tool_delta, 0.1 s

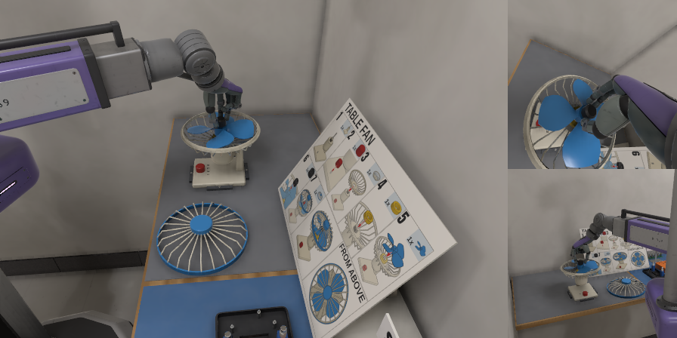R -83 418 753, 0 100 -2, 39 2 92, 29, tips 15 26 122, 24 70 123, 6 70 122, -8 31 76, -18 32 67. Camera 596, 1 61 79, 100 -1 0

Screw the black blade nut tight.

R499501500498500444500t500500500i500499500m500500500r500501501l500500504
